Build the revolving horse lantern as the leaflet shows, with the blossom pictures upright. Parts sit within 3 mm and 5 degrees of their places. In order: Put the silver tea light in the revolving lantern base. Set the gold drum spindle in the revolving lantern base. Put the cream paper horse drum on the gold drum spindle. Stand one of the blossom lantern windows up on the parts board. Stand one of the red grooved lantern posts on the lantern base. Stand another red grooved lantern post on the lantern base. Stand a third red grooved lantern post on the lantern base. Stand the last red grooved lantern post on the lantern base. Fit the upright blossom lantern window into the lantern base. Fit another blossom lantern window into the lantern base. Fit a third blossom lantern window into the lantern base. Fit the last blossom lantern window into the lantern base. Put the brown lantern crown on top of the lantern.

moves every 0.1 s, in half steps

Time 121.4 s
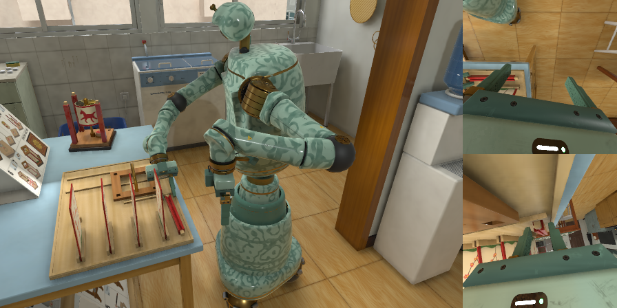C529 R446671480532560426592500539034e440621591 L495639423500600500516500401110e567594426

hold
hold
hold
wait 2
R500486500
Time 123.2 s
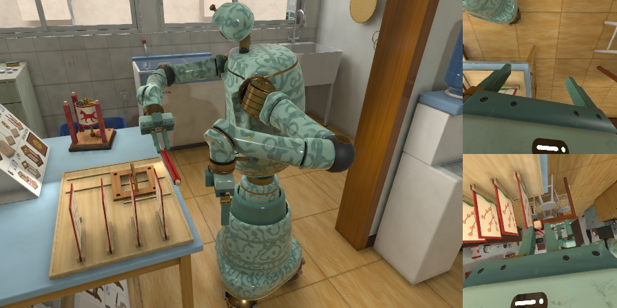C529 R446621480531560427592500539019e429590593 L495639423500600500516500401110e567594426

hold
R502498499
hold
hold
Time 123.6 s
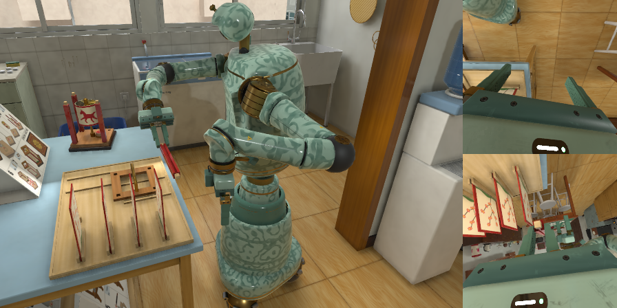C529 R446619480531560426592500539019e428589594 L495639423500600500516500401110e567594426

B503501499
B509503498
B516505498
R496500499499500498500 B521506497
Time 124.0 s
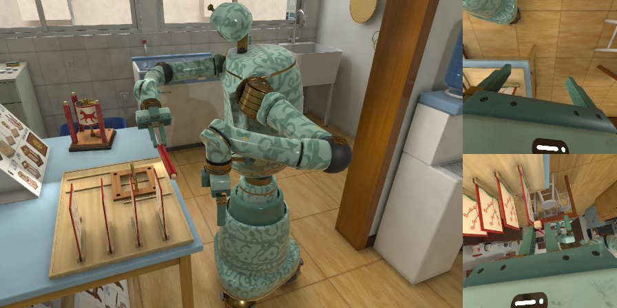C529 R443618478531560426592500539019e425589592 L492638421500600500516500401110e563594424

B524507496
B526507496
B525507496
B523507497
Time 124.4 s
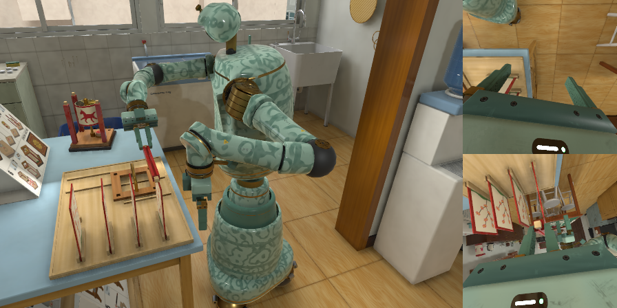C529 R432619475531559426593500538019e416589589 L480639417500600500515500401110e551594419

B518506497
B513504498
hold
hold
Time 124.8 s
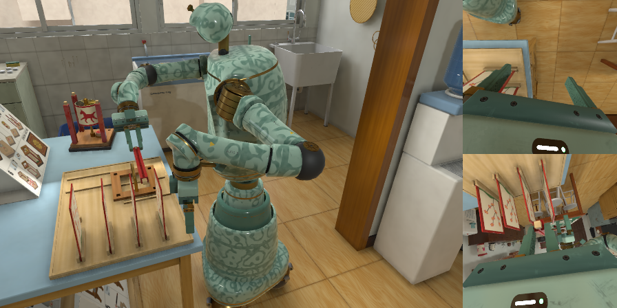C529 R426619473530559425593500537019e411589587 L474639415500600500514500401110e545594416

hold
hold
hold
hold
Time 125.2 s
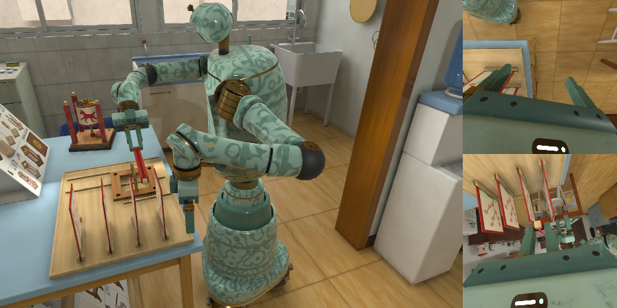C529 R426619473530559425593500537019e411589587 L474639415500600500514500401110e545594416

hold
R481476540511500503500
R458456580523502505500
R449446602529502505500
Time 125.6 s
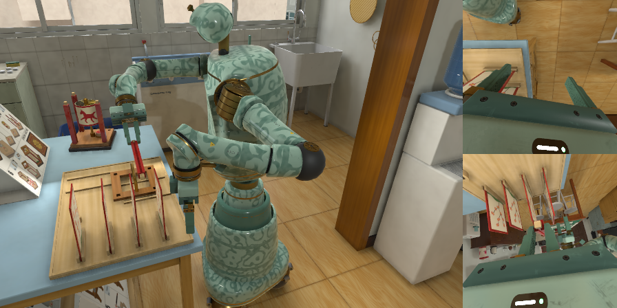C529 R422614481528566430593499537019e410582593 L474639415500600500514500401110e545594416

R449450604531502505500
R447460605533502506500
R446474607533500506500
R443486612533502506500
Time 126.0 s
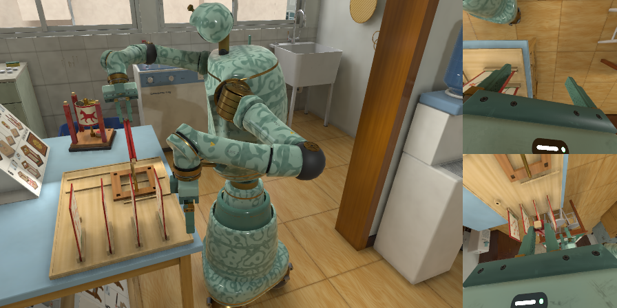C529 R411607503524581446594495535019e411568604 L474639415500600500514500401110e546594416

R444494614534502508500
R442498615534502508500
R443498617534502508500
R441500617534504508500
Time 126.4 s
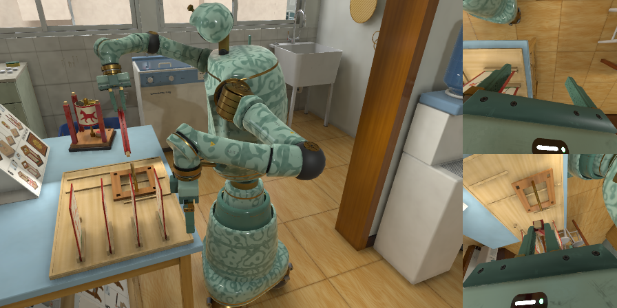C529 R398606526518592467594493532019e414559613 L474639415500600500514500401110e545594416

R441502617535504510500
R441504617537502509500
R442504615537502509500
R443504617535504510500
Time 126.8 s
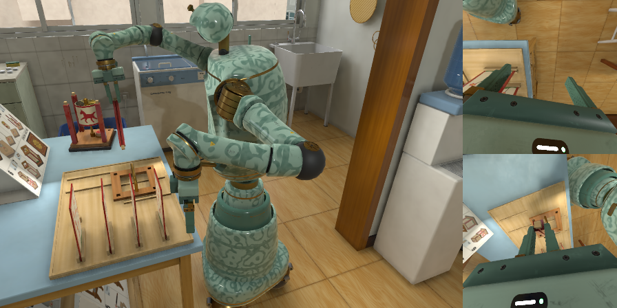C529 R386607550511599490596492528019e417552619 L474639415500600500514500401110e545594416

R443506617535504510500
R441508617535504510500
R440510616535502510500
R441510617535502510500
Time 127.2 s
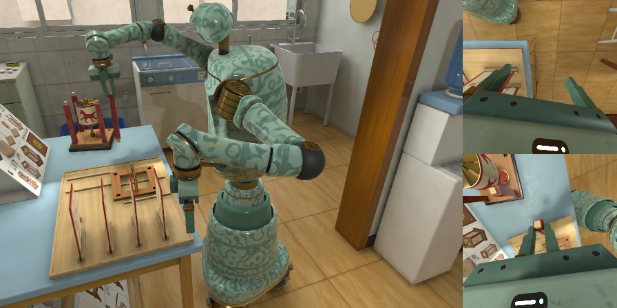C529 R373609574504599513597493524019e420548621 L474639415500600500514500401110e545594416

R443512617533504511500
R442512615533504512500
R442514615533502512500
R442514615533502512500e488528510
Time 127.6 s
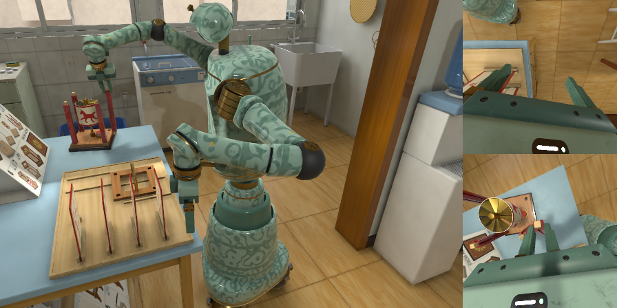C529 R361612597497593535598495520019e420549622 L474639415500600500514500401110e545594416

R443516612533502512500e485538511
R450518600530502509500e488538508
R459514582526500509500e487534506
R469510562519500508500e493522504
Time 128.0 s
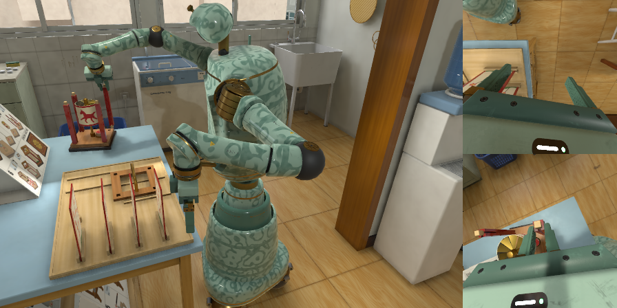C529 R350615618492584554598498518019e417556624 L474639415500600500514500401110e545595416

R479506545513500506500e494512502
R489512525508500504500
R495516510
R501514502
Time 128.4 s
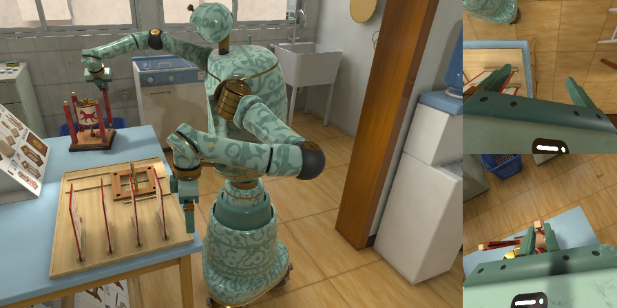C529 R347618624489580559598500517019e416559624 L474639415500600500514500401110e545594416

R502508499
hold
hold
R500500500
hold
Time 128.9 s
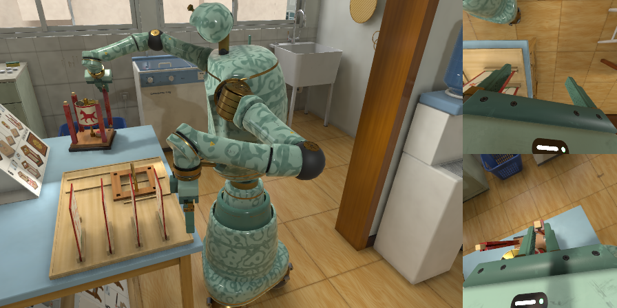C529 R347619624489580559598500517019e416560624 L474639415500600500514500401110e545594416

hold
hold
R501498497
R501498496
R498498492
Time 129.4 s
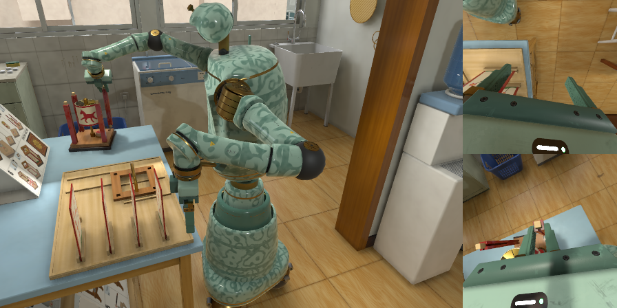C529 R347619623489580559598500517019e416560624 L474639415500600500514500401110e545594416

R498500492
R498500492
R499500492
R499500492
